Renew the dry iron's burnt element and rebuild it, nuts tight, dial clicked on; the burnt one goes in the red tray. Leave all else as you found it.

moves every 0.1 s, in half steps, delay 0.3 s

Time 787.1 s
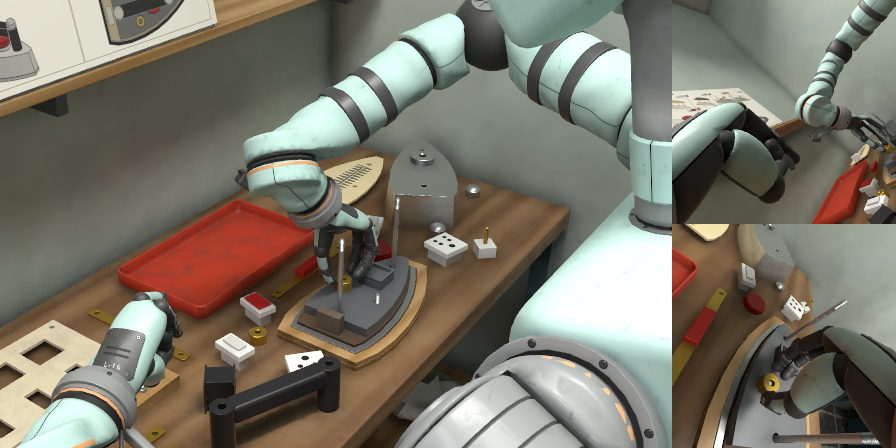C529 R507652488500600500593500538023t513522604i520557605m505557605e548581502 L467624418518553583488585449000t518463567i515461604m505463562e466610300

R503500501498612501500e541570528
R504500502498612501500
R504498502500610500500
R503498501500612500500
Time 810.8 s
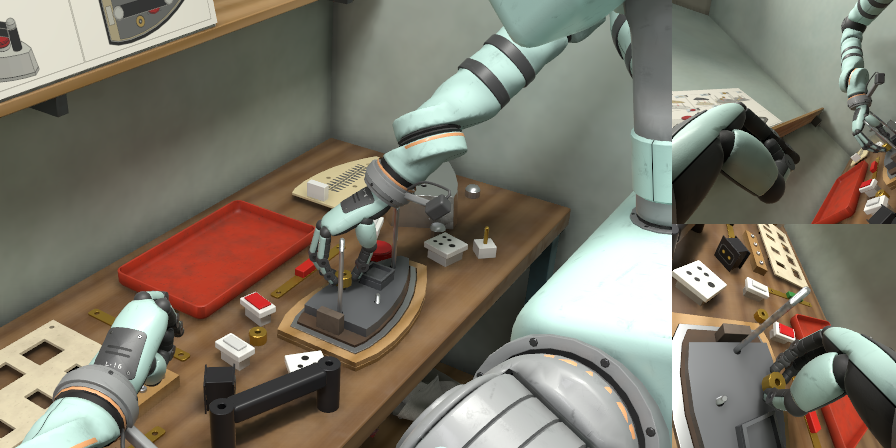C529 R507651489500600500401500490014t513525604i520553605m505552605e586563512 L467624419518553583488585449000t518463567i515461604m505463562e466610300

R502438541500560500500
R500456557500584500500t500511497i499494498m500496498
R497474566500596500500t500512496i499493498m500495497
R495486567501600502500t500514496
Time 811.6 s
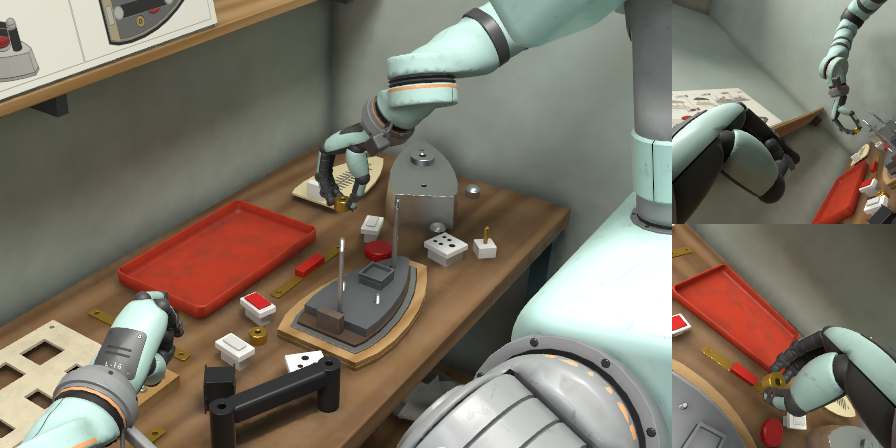C529 R506635508500600499439500579013t513526604i521552605m505552605e586558509 L467624419518553583488585449000t518463567i515461604m505463562e466610300

R499506569503604498500
R498512568502602499500
R496526569503602501500
R498544568502600499500
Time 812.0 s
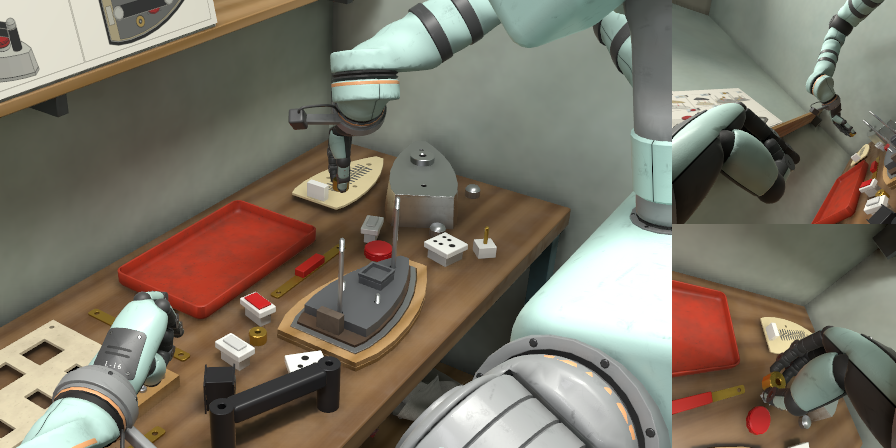C529 R506636524500600499512501599014t512526604i520553605m505552605e570558506 L467624418518553583488585449000t518463567i515461604m505463562e466610300

R499568558502584499500
R499584543503564501500
R502580525503540501500
R505564511503518501500
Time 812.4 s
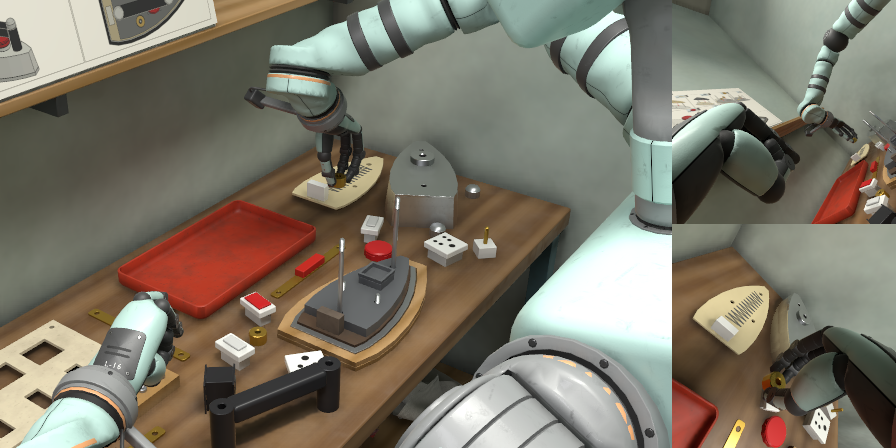C529 R505646538500600499574501567014t512526604i520553605m505552605e554571504 L467624418518553583488585449000t518463567i515461604m505463562e466610300

R504546502
R503530501
R503516501t501510497i499493498m500495498
Rt500508497i499494498m500496498
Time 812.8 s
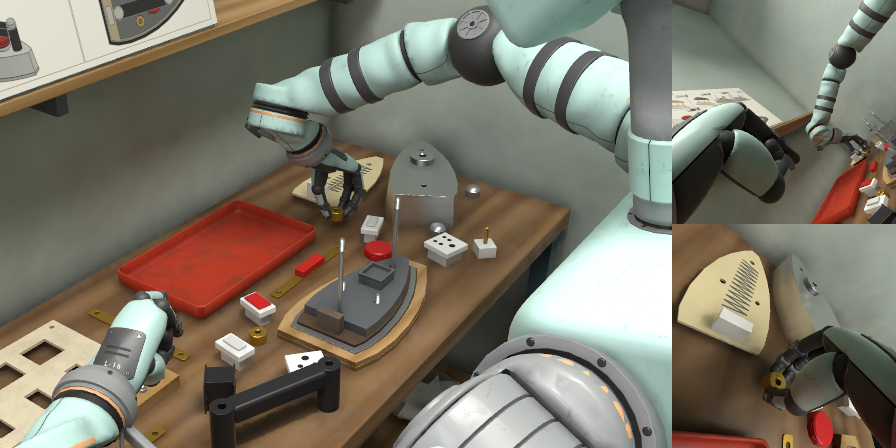C529 R505661541500600499586501552014t512526604i520553605m505552605e547585502 L467624418518553583488585449000t518463567i515461604m505463562e466610300

Rt500510497m500495498
Rt501512496i499493498
Rt501510497i499495498
Rt500503500i500498500m500499500
Rt500499500i500501500m500501500
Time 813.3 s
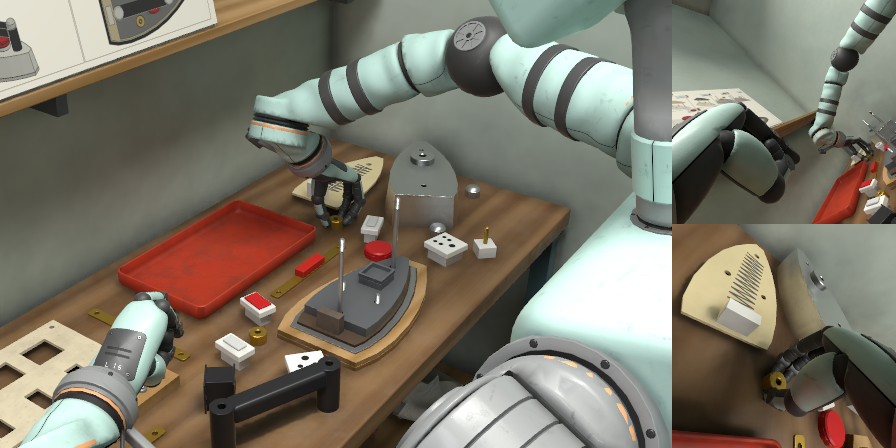C529 R505662542500600500585500552014t512526604i521552605m505552605e547586502 L467624418518553583488585449000t518463567i515461604m505463562e466610300

Rt500498500i500502500m500502500
Rt500498500i500502500m500502500
Rt500498500i500503500m500503500
Rt500494500i500507500m500507500
Rt501487500i500513500m500513500
Rt501485500i499514500m501511500
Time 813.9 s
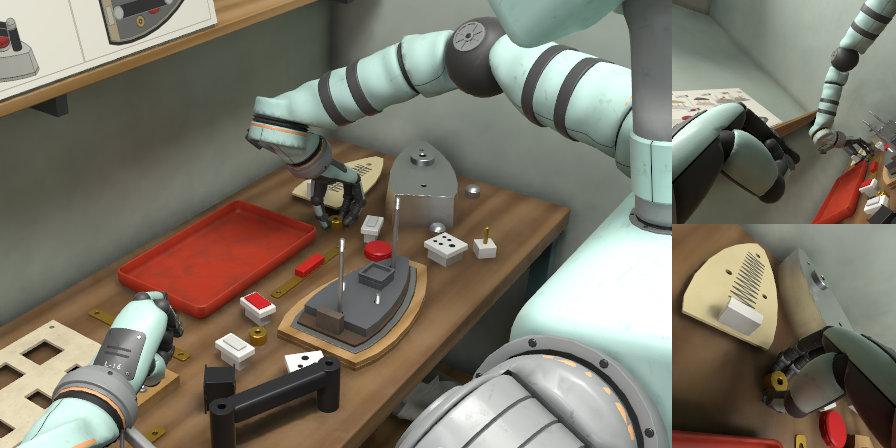C529 R505663542500600500585500552018t512524604i521554605m505554605e547586502 L467624418518553583488585449000t518463567i515461604m505463562e466610300

Rt501486500i499512500m501509500
Rt500496500i499508500
Rt500502500i499505500
R503494498i499502501m500502501
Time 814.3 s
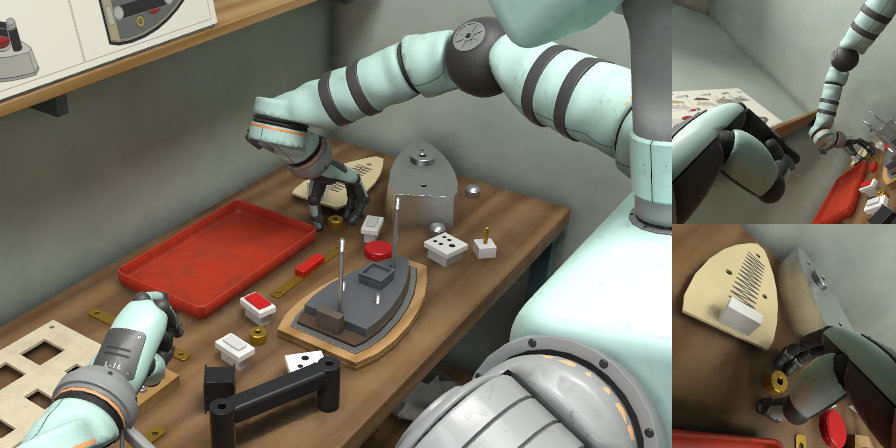C529 R505663542500600500585500552044t513510604i520568605m505566605e547586502 L467624418518553583488585449000t518463567i515461604m505463562e466610300

R503478498t500504500i500500501
R502454496i501495501m500499501
R501428483504494502500i501494500m500497500
R498414463508492505500
